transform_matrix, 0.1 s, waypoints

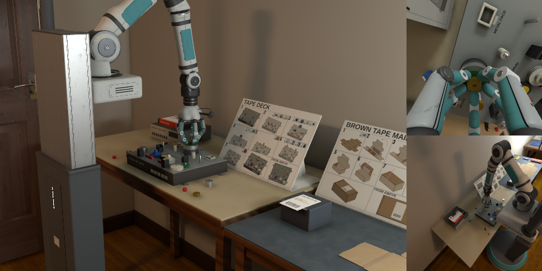R 426 -52 908, 0 0 -100, -84 54 0, 30, tips 0 -23 147, 22 -7 146, 14 18 147, -13 19 147, -21 -7 147. Base. Camera -816 -1682 1484, 60 75 -26, 78 -63 0
matrix: -0.542 -0.840 -0.001 0.426 -0.840 0.542 0.000 -0.052 0.001 0.001 -1.000 0.908; gripper: 0.030; thumb: 0.000 -0.023 0.147; index: 0.022 -0.007 0.146; middle: 0.014 0.018 0.147; ring: -0.013 0.019 0.147; little: -0.021 -0.007 0.147
base: 0.000 0.000 0.000

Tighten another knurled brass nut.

matrix: -0.331 -0.944 -0.002 0.426 -0.944 0.331 -0.001 -0.053 0.002 0.001 -1.000 0.908; thumb: 0.000 -0.024 0.147; middle: 0.014 0.019 0.146; ring: -0.014 0.019 0.147; little: -0.022 -0.007 0.146
